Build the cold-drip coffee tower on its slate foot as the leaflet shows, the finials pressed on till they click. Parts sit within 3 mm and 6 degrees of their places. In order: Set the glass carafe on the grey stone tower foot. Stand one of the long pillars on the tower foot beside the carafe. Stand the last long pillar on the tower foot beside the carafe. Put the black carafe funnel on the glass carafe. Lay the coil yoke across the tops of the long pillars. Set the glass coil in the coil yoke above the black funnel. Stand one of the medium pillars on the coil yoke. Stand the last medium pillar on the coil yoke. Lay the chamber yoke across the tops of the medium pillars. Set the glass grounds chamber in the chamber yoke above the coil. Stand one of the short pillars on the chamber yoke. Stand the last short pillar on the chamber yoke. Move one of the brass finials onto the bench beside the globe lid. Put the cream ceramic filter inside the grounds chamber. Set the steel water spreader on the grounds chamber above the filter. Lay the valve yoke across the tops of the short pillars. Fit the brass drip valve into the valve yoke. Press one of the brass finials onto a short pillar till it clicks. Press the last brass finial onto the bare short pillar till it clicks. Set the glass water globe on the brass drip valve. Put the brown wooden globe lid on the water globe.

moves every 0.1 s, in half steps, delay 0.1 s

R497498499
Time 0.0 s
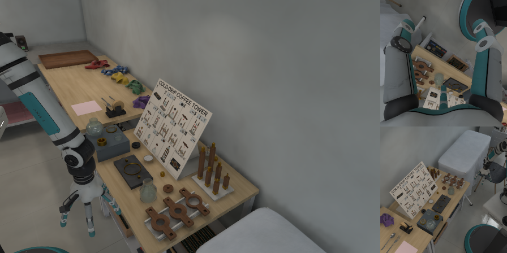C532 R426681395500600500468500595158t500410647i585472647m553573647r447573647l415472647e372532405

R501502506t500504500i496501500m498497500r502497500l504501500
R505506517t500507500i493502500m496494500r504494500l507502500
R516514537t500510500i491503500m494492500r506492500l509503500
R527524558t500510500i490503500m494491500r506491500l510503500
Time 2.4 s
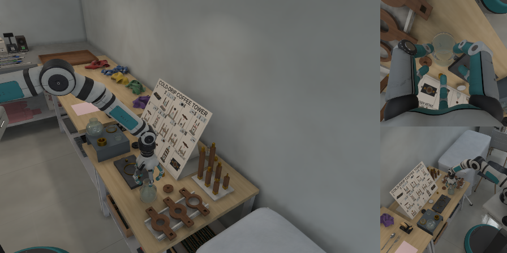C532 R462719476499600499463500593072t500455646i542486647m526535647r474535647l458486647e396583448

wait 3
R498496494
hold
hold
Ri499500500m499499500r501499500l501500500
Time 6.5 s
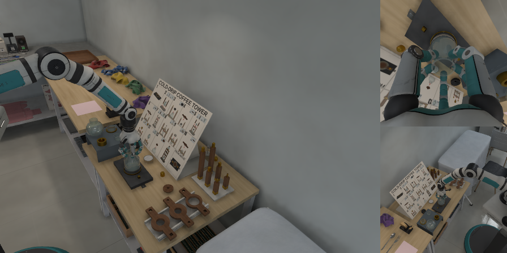C532 R433717520500600500459500591043t500470646i528491647m517523647r483524647l472490647e380581472

hold
hold
R498504496
R498514496
R498518496501500502500
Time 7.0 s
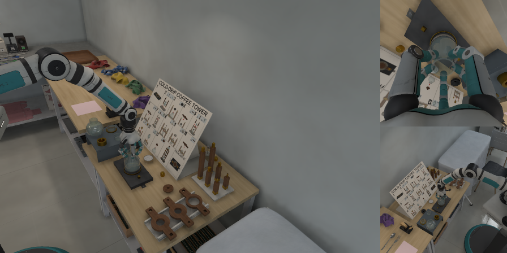C532 R433718520500600500459500591043t500470646i528491647m517523647r483524647l472490647e380582472

R499514498
R498508496
R499500498
hold
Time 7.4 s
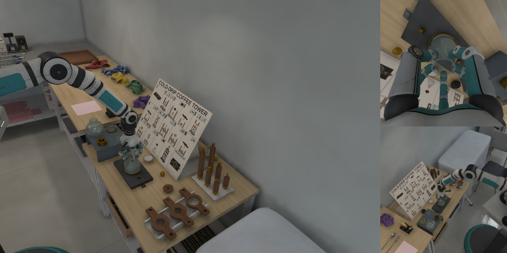C532 R433722520499600500459499591043t500470646i528491647m517523647r483524647l472490647e381585472

hold
R499500498t500508497i488504495m492490495r507489495l512506495
R499502498t500499500i499500500m500499500r500499500l501500500
R499500498i501500500m500501500r500501500l499500500
R498498496
Rt500499500m500500499r499500500l499500500
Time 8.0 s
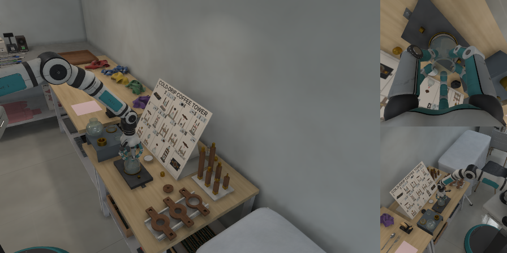C532 R433722520499600501459499591046t500468647i530490647m518524647r482525647l471490647e381585473

Ri501500500m500500499r499500500
Rt500495500i505498500m503504500r497504500l495498500
R499496498t500493500i509497499m506508500r494507499l491497499
R499486498i507498499m505507500r495506499l492498499
R498468496t500497500i503499500m503504500r497503500l496499500
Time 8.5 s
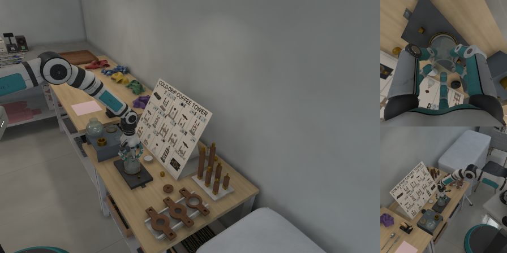C532 R433722520499600500459499591055t500464647i534489647m521528647r479529647l467488647e381585472

R504442490r500501500
R514422477
R528414458500502500500
R540416440500504500500
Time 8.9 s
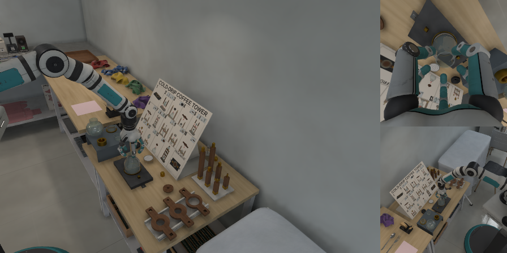C532 R435711518500600501459499591063t500461647i537488647m523532647r477532647l462487647e380576470

R545418433500504500500
R545418433500504500500
R546418435498504501500
R546418435498504501500
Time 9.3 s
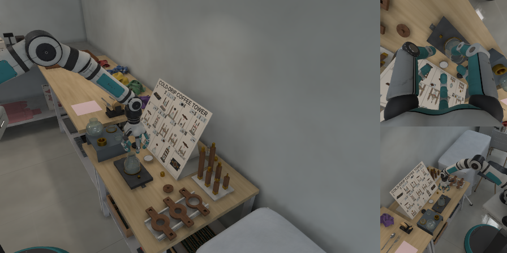C532 R444694505500600501462499592063t500461647i537488647m523532647r477532647l462487647e382563461

R546418435500504500500
R545418433500506500500
R545418433
R545418433497504499500
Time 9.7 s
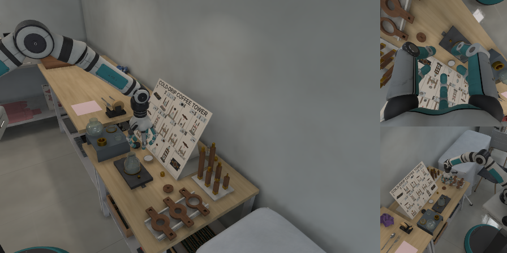C532 R455676492500600501465499594063t500461647i537488647m523532647r477532647l462487647e382554451

R545418433497506499500
R544420434
R541426439500504500500
R537432445
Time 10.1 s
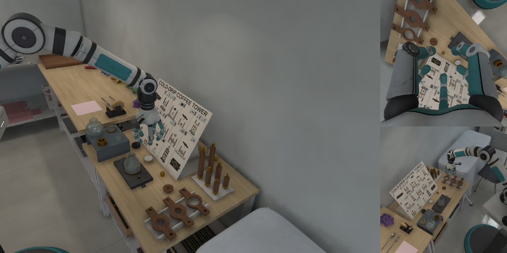C532 R465659478500600500468500595063t500461647i537488647m523532647r477532647l462487647e382548442

R527450460
R515468474
R505486487
hold
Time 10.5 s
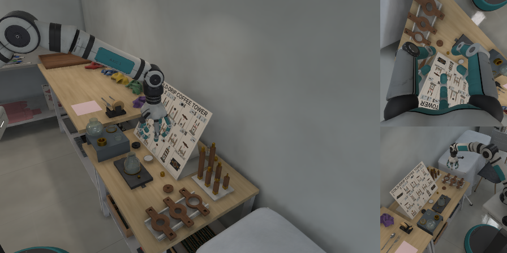C532 R471649470500600500469500595063t500461647i537488647m523532647r477532647l462487647e382546438

hold
hold
hold
B503498502
B510494506
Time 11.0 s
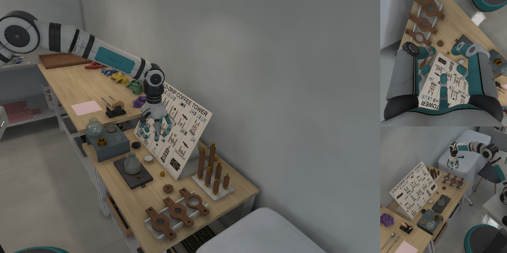C532 R471648469500600500469500595063t500461647i537488647m523532647r477532647l462487647e382546438

B517490510
B524486513
B530482517
B535478521
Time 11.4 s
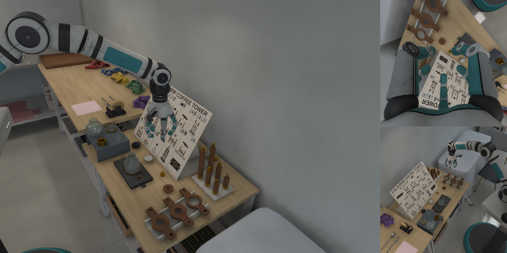C532 R479648473500600500466500594063t500461647i537488647m523532647r477532647l462487647e389547438

B539476523
B543474525
B546473527
B548472528
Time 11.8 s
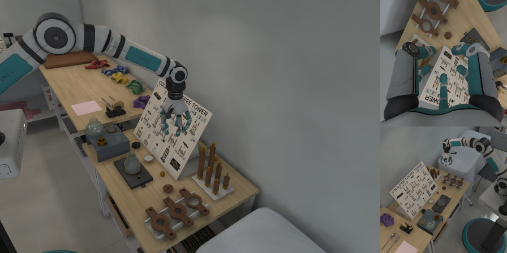C532 R494648481500600500460500592063t500461647i537488647m523532647r477532647l462487647e406547440

B548472528
B548472528
B546473527
B544474526
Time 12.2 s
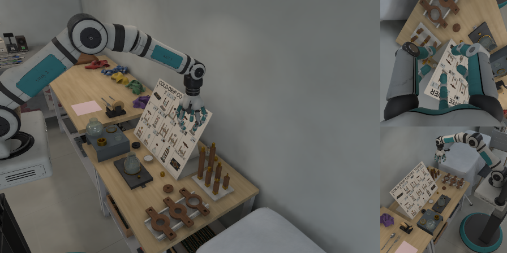C532 R510648492500600500452500588063t500461647i537488647m523532647r477532647l462487647e426546444

B541476524
B536478522
B531481518
B525484515
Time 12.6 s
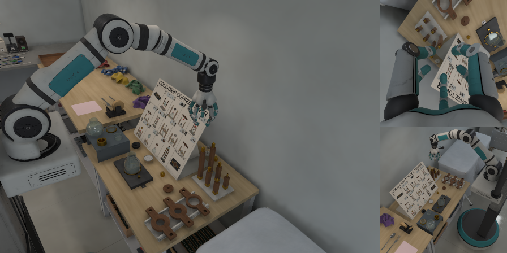C532 R524648503500600500446500584063t500461647i537488647m523532647r477532647l462487647e443546449

B519488511
B512493507
hold
hold
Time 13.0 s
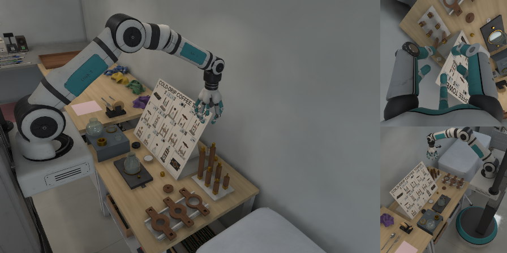C532 R529648507500600500444500583063t500461647i537488647m523532647r477532647l462487647e452546452

hold
hold
hold
hold
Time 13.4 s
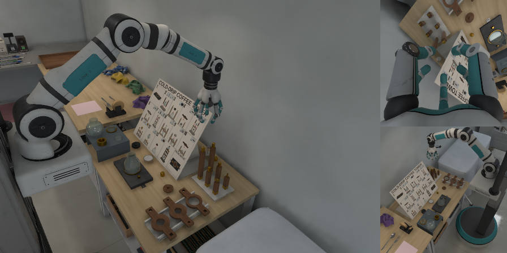C532 R528648507500600500444500583063t500461647i537488647m523532647r477532647l462487647e452546452

hold
hold
R498498496
R498504496
R499516498e503520501
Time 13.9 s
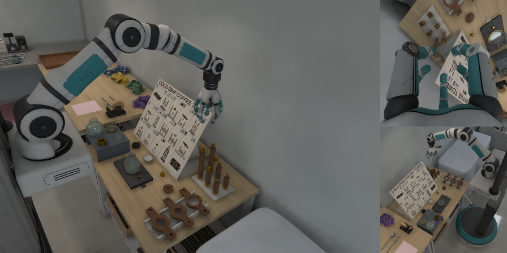C532 R529648507500600500444500583063t500461647i537488647m523532647r477532647l462487647e452546452

R499528498e503536501
R498538496e503546501
R498546496e503548501
R498550496e503550503
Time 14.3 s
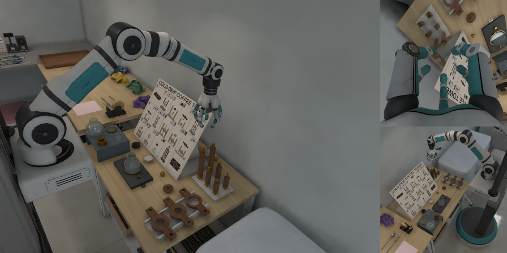C532 R529656507500600500444500583063t500461647i537488647m523532647r477532647l462487647e452552452

R499548498e503550503
R501542497e503548501
R498540496e503546501
R498540496e503546501
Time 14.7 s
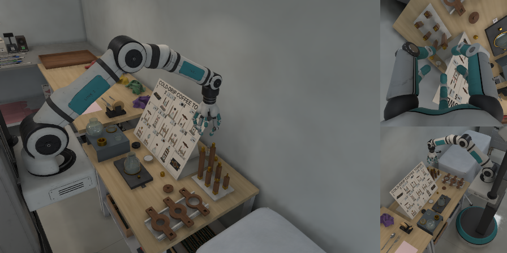C532 R529666507500600500444500583063t500461647i537488647m523532647r477532647l462487647e452562452

R499542498e503546501
R499538498e503544501
R498536496e501542502
R498538496e503544501
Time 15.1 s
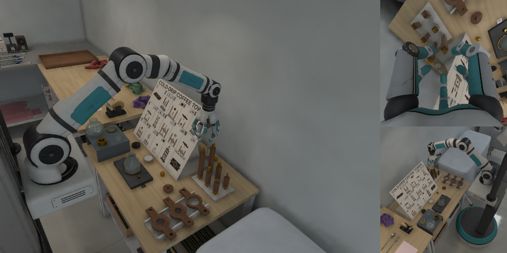C532 R529675507500600500444500583063t500461647i537488647m523532647r477532647l462487647e452571452

R498542496e503546501
R501540497e503546501
R499536498e503544501
R499530498e500542500
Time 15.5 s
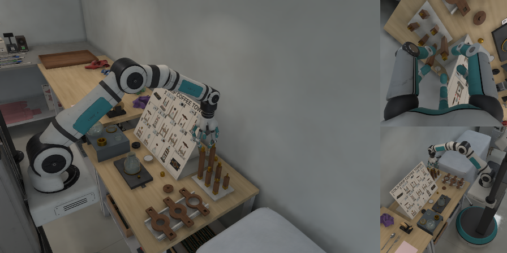C532 R529684507500600500444500583063t500461647i537488647m523532647r477532647l462487647e452580452

R498520496e499534498
hold
hold
R499500498
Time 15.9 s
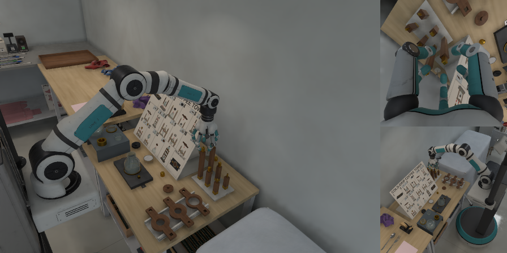C532 R529688507500600500444500583063t500461647i537488647m523532647r477532647l462487647e452587452

hold
hold
R500492504500498500500
R498488512
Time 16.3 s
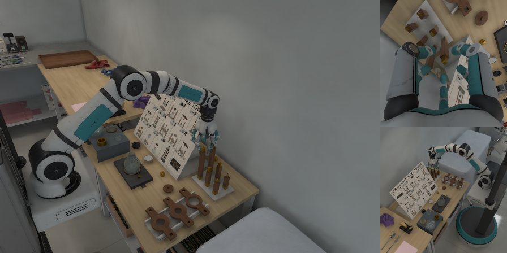C532 R529688507500600500444500583063t500461647i537488647m523532647r477532647l462487647e452587452

R497496512500498500500
R497506508
R500506504
R500502500
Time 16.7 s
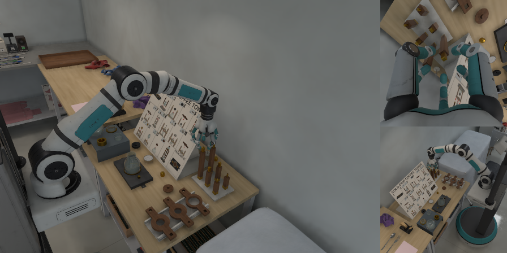C532 R528688510500600500443500582063t500461647i537488647m523532647r477532647l462487647e452588453

hold
hold
R497512497t500502500i498501500m499499500r501498500l502501500
R497528499t500505500i494502500m497496500r503495500l506502500
R499552498t500508500i491503500m495493500r505493500l509503500
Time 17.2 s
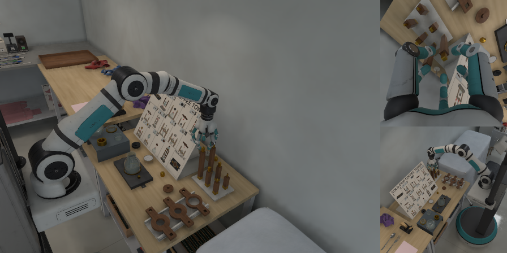C532 R528689510500600500443500582062t500461647i537488647m523532647r477532647l463488647e452588454

R499564498t500510500i490503500m493491500r506491500l511504500
R498558496500502500500t500511500i489503500m493490500r507490500l511504500
R499538498t500512500i489504500m492490500r507490500l511504500
R499518498t500512500i488504500m493490500r507490500l512504500
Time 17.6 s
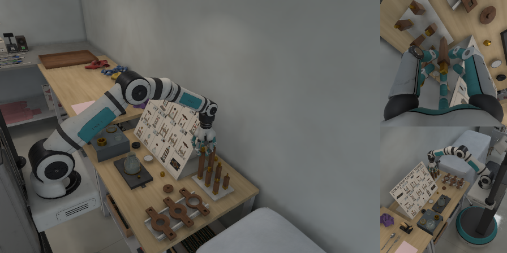C532 R528701510500600500443500582041t500472647i527491647m517523647r483523647l473491647e455593456

Rt500504498i493502497m496495497r504494497l507502497
Rt500513493i481506489m489484489r512484489l519506489
Rt500521486i470509478m482475479r519475478l529509478
Rt500526483i465512472m480472475r521471473l533511474
